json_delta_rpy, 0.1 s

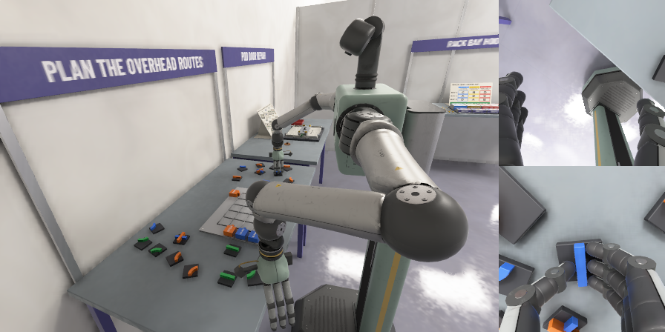R 444 -547 850, -1 4 -100, -28 96 5, 13, tips 0 -17 145, 23 14 147, 0 14 147, -23 14 147. L 277 461 963, -3 5 -100, 48 -88 -6, 126, tips 0 76 145, 23 -74 147, 0 -74 147, -23 -74 147. Base. Camera 182 893 1550, 28 -87 -41, -96 -28 -6

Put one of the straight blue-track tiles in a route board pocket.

{"right": {"position": {"x": -0.4, "y": 0.0, "z": -0.3}, "grip": 0.00, "thumb": {"thumb_x": 0.0, "thumb_y": 1.3, "thumb_z": 0.0}, "index": {"index_x": 0.0, "index_y": -2.0, "index_z": 0.1}, "middle": {"middle_x": 0.0, "middle_y": -2.0, "middle_z": 0.1}, "ring": {"ring_x": 0.0, "ring_y": -1.8, "ring_z": 0.1}}}
